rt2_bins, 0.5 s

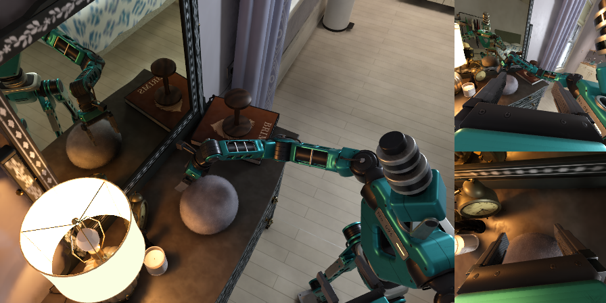R 608 -469 155, 45 -22 -86, -54 -84 -7, 94. L 336 85 442, 7 -99 -7, -100 -7 2, 94. Camera 691 308 1326, -18 -57 -80, -96 30 1

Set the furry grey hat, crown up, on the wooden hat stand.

0 137 149 128 117 134 147 0 128 128 128 128 128 128 0
